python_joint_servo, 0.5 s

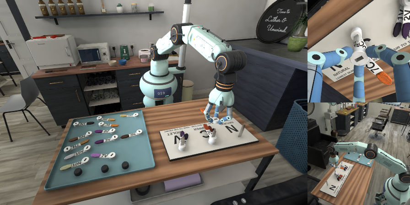R joints -7 53 46 -1 75 161, 666 80 158, 0 0 -100, -90 -44 0, 24, tips 0 -19 146, 18 10 146, -18 10 146. Torso joints 309. Base. Camera 1097 -277 567, -83 16 -53, 21 98 -3
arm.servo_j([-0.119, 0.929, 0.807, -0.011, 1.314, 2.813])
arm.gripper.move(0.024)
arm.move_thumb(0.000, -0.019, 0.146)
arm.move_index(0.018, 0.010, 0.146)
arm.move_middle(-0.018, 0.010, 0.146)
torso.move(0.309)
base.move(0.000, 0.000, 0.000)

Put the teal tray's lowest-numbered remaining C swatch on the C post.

arm.servo_j([-0.129, 0.944, 0.788, -0.007, 1.316, 2.848])
arm.gripper.move(0.009)
arm.move_thumb(0.000, 0.002, 0.135)
arm.move_index(-0.008, -0.005, 0.130)
arm.move_middle(0.011, -0.007, 0.127)
